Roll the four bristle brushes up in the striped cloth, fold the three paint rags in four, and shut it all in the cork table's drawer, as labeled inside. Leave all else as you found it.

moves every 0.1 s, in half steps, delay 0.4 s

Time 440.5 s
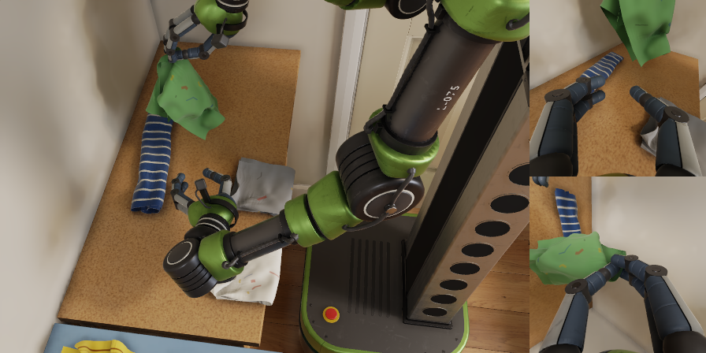C555 R455658430422561488440421491000t500495646i512500644m488506648e562647461 L460710395462529588592500540034t500526646i512474647m488475647e536645351

R500474497497474507500 L516478518516506506500
R502474496497474507500 L516476518516506506500
R500474497497474507500 L516476518516506506500
R500474497497474507500 L514476520515506507500
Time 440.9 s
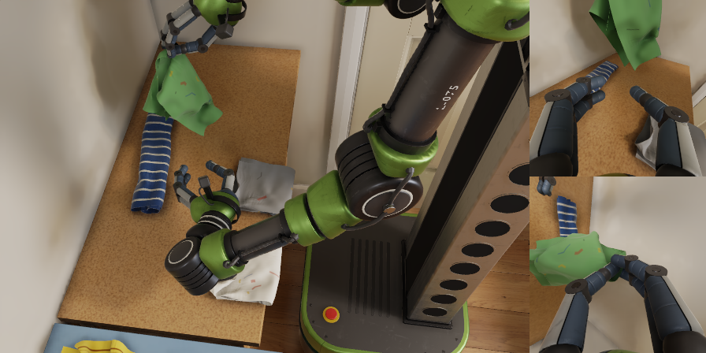C555 R455655429422559478444419484000t500495646i512500644m488506648e562647461 L462707398464521591593500537034t500526646i512474647m488475647e536645351

R502474499499476506500 L514478520515506507500
R502476499498478504500 L512480516513506505500
R502480499498484504500 L511486512
R502488499500490503500 L507490507507502503500
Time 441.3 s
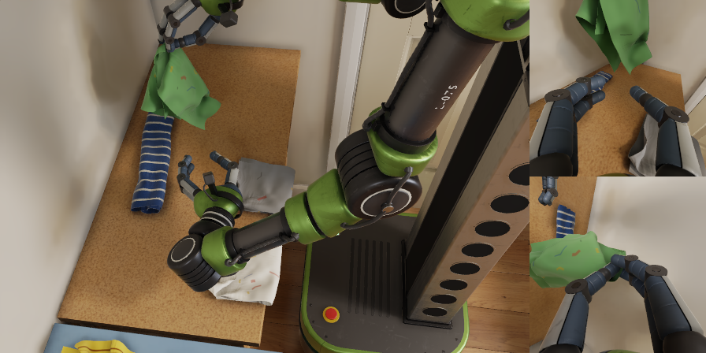C555 R455651428424555465449417477000t500495646i512500644m488506648e561647462 L464703401466512593594500534034t500526646i512474647m488475647e536645352

hold
hold
hold
hold
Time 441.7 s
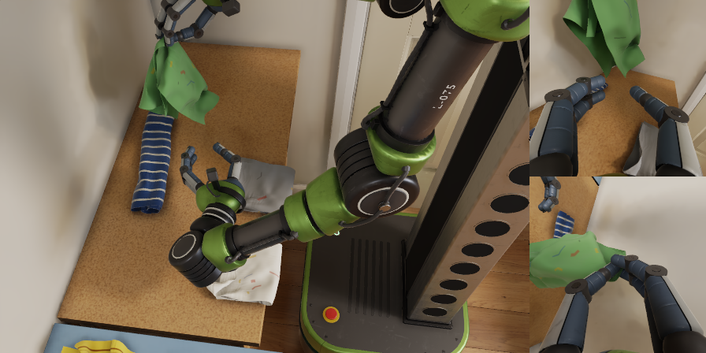C555 R454647428428553456454415473000t500495646i512500644m488506648e560647462 L466700404469505595595500531034t500526646i512474647m488475647e535645352

hold
hold
hold
hold
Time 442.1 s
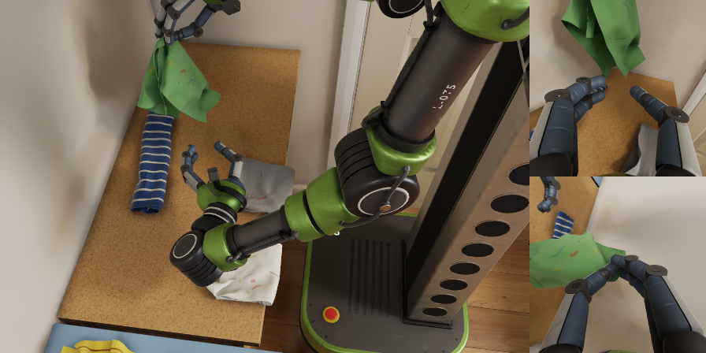C555 R455647428428553456455415472000t500495646i512500644m488506648e560647462 L466700404469503595595500531034t500526646i512474647m488475647e535645352

hold
hold
hold
hold
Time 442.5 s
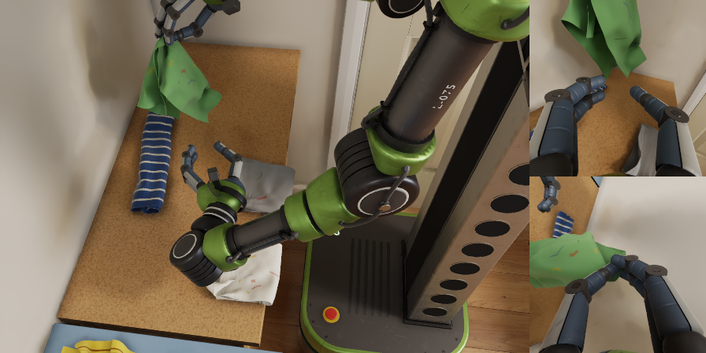C555 R454647428428553456455415472000t500495646i512500644m488506648e560647462 L466700404469503595595500531034t500526646i512474647m488475647e535645352

hold
hold
hold
hold
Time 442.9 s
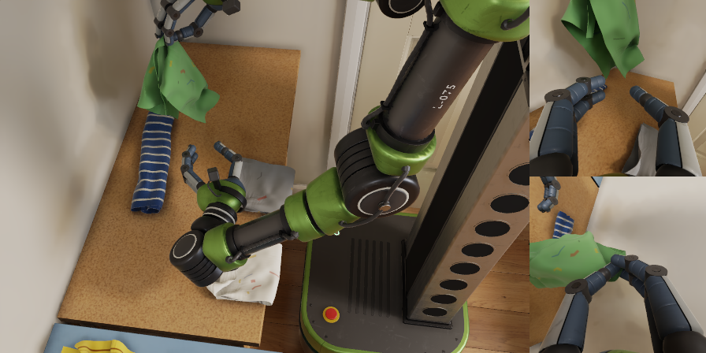C555 R454647428428553456455415472000t500495646i512500644m488506648e560647462 L466700404469503595595500531034t500526646i512474647m488475647e535645352

hold
L499498508500502500500
L497496517
L494494529
L492494537500502500500
L488494543500502500500
L488494545500504500500
L488494545500504500500
L489492547500504500500
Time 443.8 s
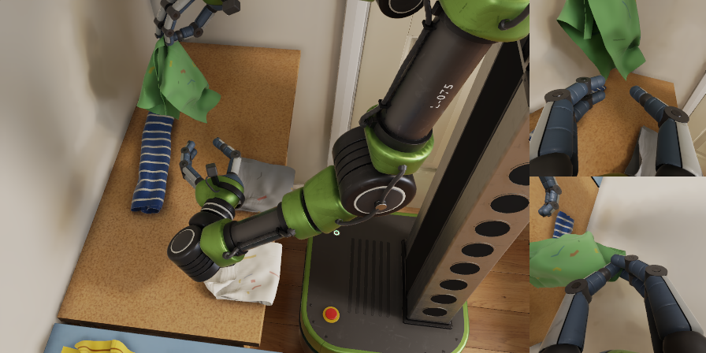C555 R454647428428553456455415472000t500495646i512500644m488506648e560647462 L465699407470503595595500530034t500526646i512474647m488475647e534645352

L495494545500508500500
L500496542500512500500
L505496538500516500500
L510498535500518500500
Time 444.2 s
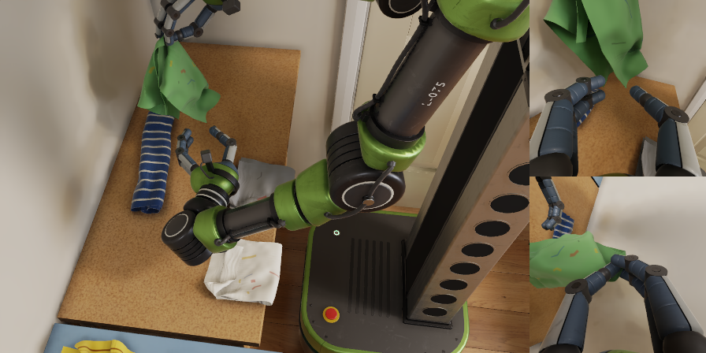C555 R454647428428553456455415472000t500495646i512500644m488506648e560647462 L463698414472503596596500528034t500526646i512474647m488475647e532645354

L512500531500518500500
L512500528500518500500
L510498525500516500500
L509498520500512500500
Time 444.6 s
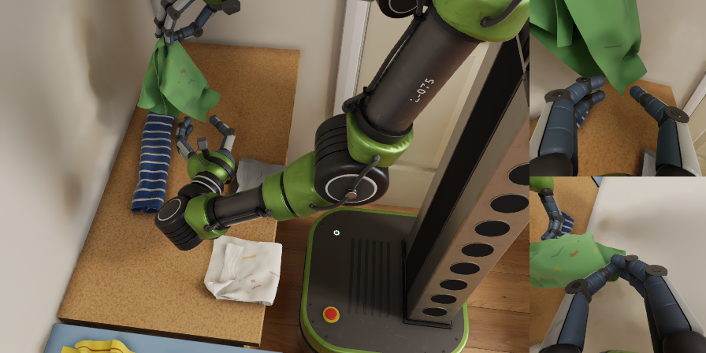C555 R455647428428553456455415472000t500495646i512500644m488506648e560647462 L463698421478503597598500522034t500526646i512474647m488475647e527643356

hold
hold
hold
L503498500
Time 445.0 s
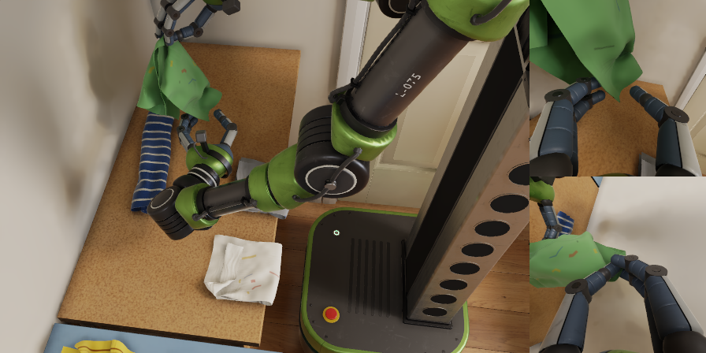C555 R454647428428553456455415472000t500495646i512500644m488506648e560647462 L465698425487503599599500513034t500526646i512474647m488475647e521641358

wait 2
Lt500495500i500506500m500506500
L500500500
L498500501t500494500i500506500m500506500
Lt500494500i500506500m500506500
L498498501t500494500i500506500m500506500
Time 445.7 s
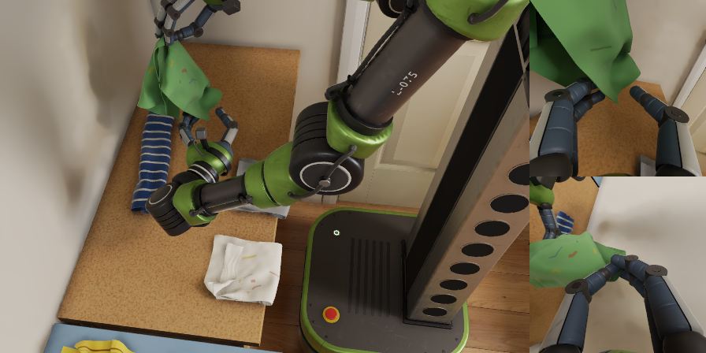C555 R455647428428553456455415472000t500495646i512500644m488506648e560647462 L465698427489503599599500511034t500526646i512474647m488475647e519641359

L498498501t500494500i500506500m500506500
L498498501t500494500i500506500m500506500
L498498501t500494500i500506500m500506500
L498498501t500494500i500506500m500506500
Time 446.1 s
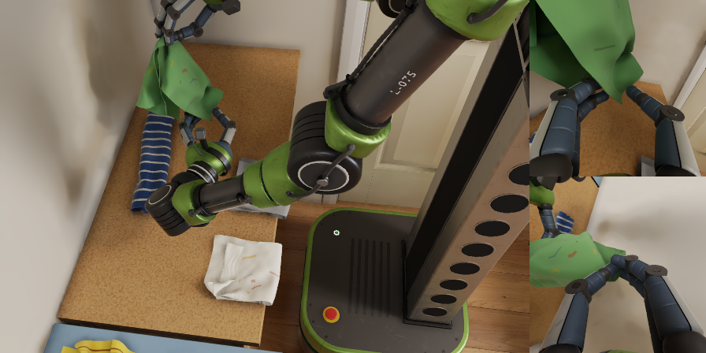C555 R455647428428553456455415472000t500495646i512500644m488506648e560647462 L465698427489503599599500511021t500519646i512481647m488482647e519640359

L498498501t500494500i500506500m500506500
L498498501t500494500i500507500m500506500
Lt500494499i500507499m500506499
Lt500494499i500507499m500507499
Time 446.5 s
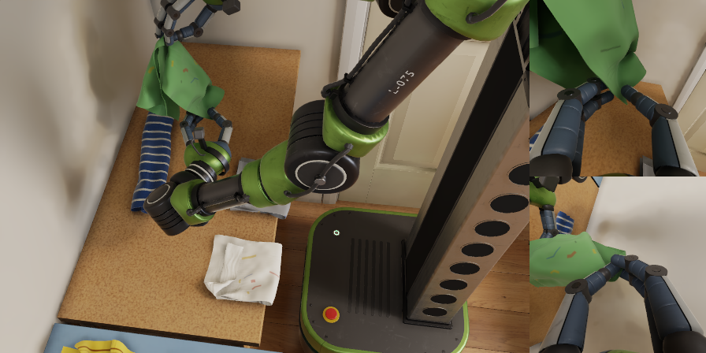C555 R454647428428553456455415472000t500495646i512500644m488506648e560647462 L464698427489503599599500511007t500512646i512488647m488489647e518640359

Lt500493497i500506497m500506497
L503498500t500485492i500512494m500512494
Lt500477487i500518490m500518490
Lt500477486i500519490m500519490
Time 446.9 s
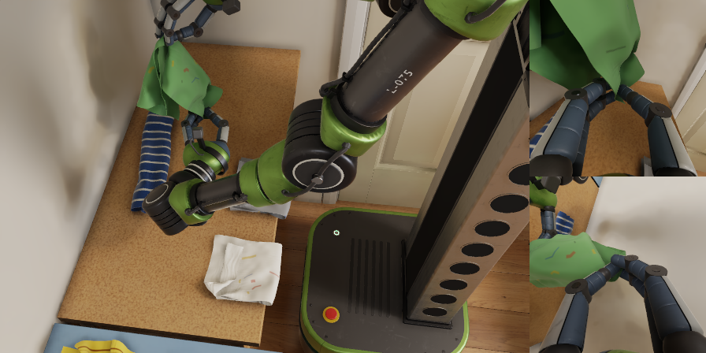C555 R454647428428553456455415472000t500495646i512500644m488506648e560647462 L464698427489503599599500511000t500507646i512494648m488494648e517640359

Lt500477487
hold
hold
hold
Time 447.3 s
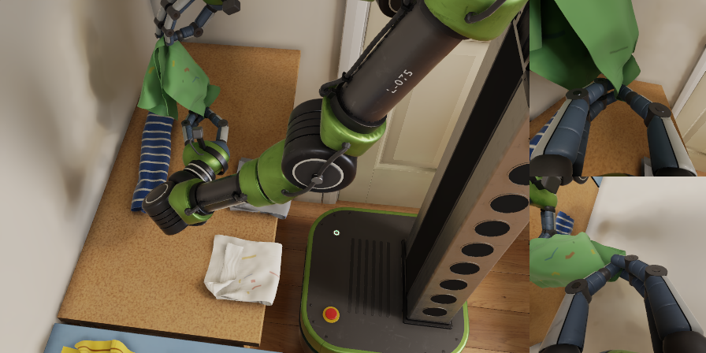C555 R455647428428553456455415472000t500495646i512500644m488506648e560647462 L464698427489503599599500511000t500506646i512495647m488495647e517640359

hold
hold
hold
hold
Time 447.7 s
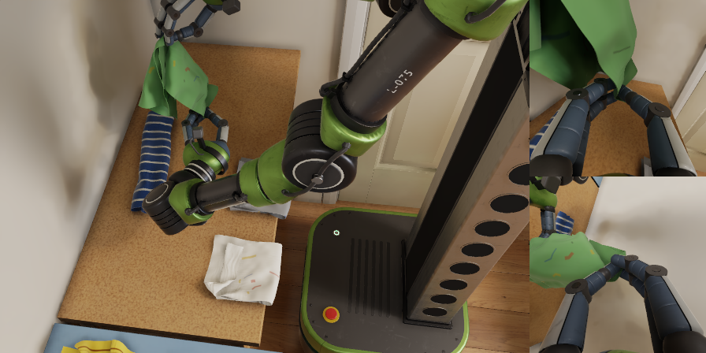C555 R455647428428553456455415472000t500495646i512500644m488506648e560647462 L464698427489503599599500511000t500505646i512495647m488495647e517640359

hold
hold
hold
hold
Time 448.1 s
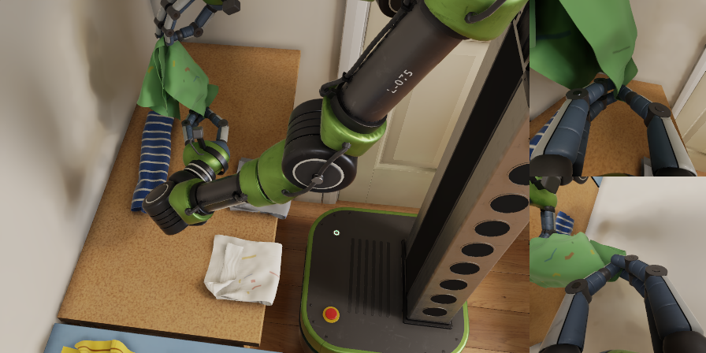C555 R454647428428553456455415472000t500495646i512500644m488506648e560647462 L464698427489503599599500511000t500505646i512495647m488495647e517640359

hold
hold
hold
hold
hold
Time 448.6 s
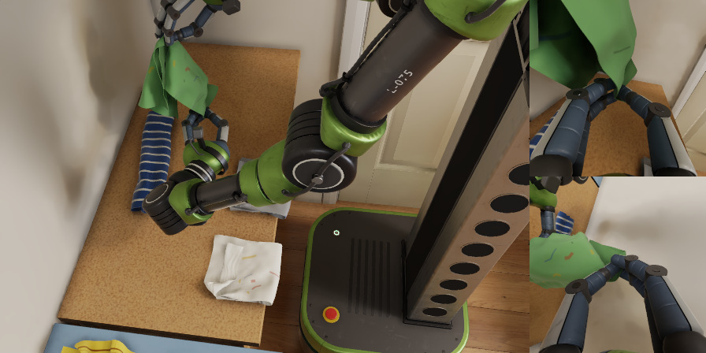C555 R454647428428553456455415472000t500495646i512500644m488506648e560647462 L464698427489503599599500511000t500505646i512495647m488495647e517640359

hold
R505502507499502498500 L499494496495500506500
R507508517499506498500 L499486491489498513500
R512516531499510496500 L498474484482494520500
R516522540501516494500 L498464477479492525500
R519526548500518493500 L496456473475490530500
R520528549500520493500 L495454472474488533500
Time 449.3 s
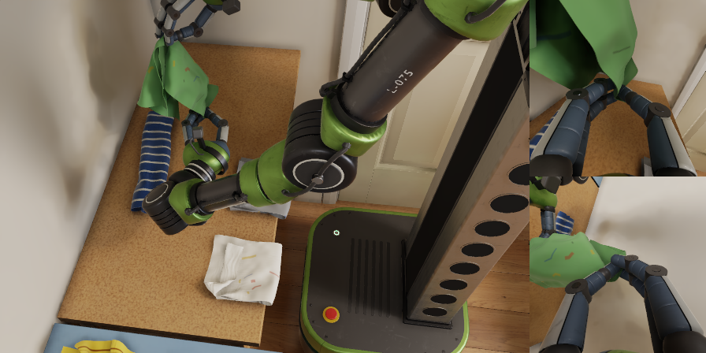C555 R455647428428553456455415472000t500495646i512500644m488506648e560647462 L464698427489504599599500511000t500505646i512495647m488495647e517640359

R519528551500520493500 L495454472473488534500
R519530551499520491500 L495452472473488534500
R519530551499520491500 L493450473472488532500
R519532548499520491500 L493448476473490531500
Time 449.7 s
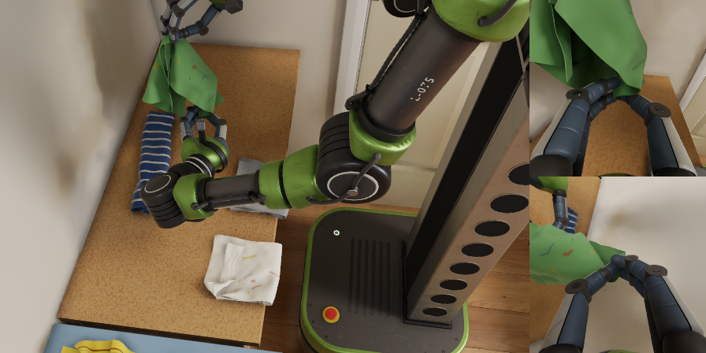C555 R456650434426555461450417476000t500495646i512500644m488506648e563647462 L463693424485513598598514513000t500505646i512495647m488495647e530644357

R520534542497518492500 L493448480473492531500
R519534533494516492500 L495452486472496532500
R517532527489514491500 L496456491469500532500
R517530520484512492500 L497460492469504532500
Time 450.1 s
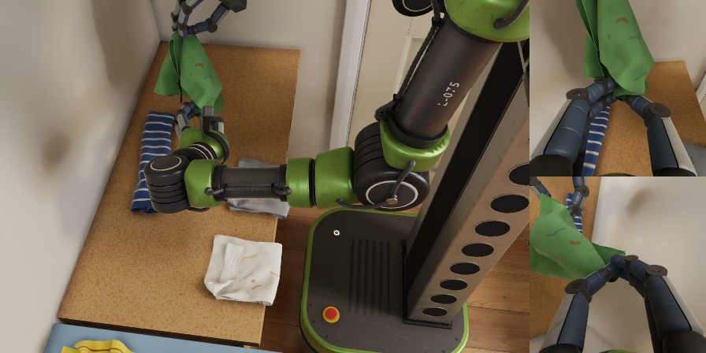C555 R459655442425558468444419482000t500495646i512500644m488506648e568647463 L461686419475525594593534516000t500505646i512496647m488495647e542646355

R513530515481510491500 L497462495468504530500
R515532511480508492500 L498460497469504529500
R514532510480508492500 L496458498468504530500
R516532508478508493500 L496456498468506530500
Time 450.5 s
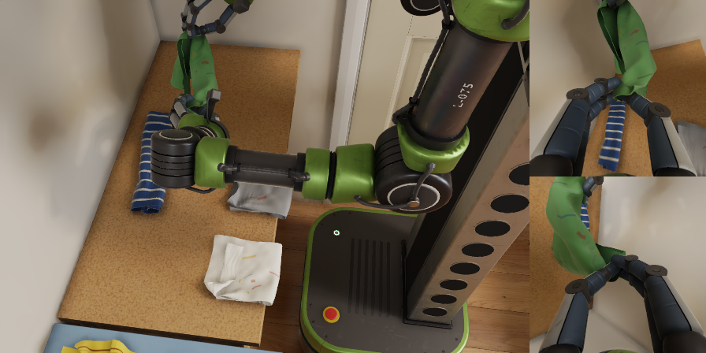C555 R462661449425561474439422492000t500495646i512500644m488506648e573647463 L460678416466536587583555510000t500505646i512496647m488495647e550647354

R515532507478508493500 L496456498468506530500
R515534507480508492500 L496456498468506530500
R513534505480508492500 L497456500466504529500
R513534505480508492500 L497456500466504529500
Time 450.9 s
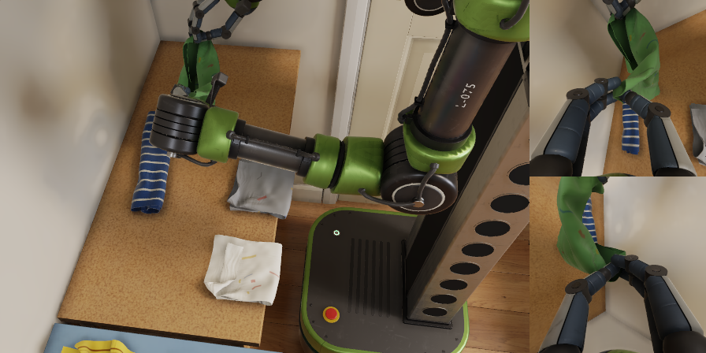C555 R464666451427562471435424502000t500495645i512500644m488506648e575647463 L459673416462544582575567498000t500505645i512496647m488495647e551647354

R515534507480508492500 L497456500468504530500
R515534507480508492500 L499456498469506529500
R515532507478508493500 L499456498469506529500
R515532507480508492500 L496456498469506529500
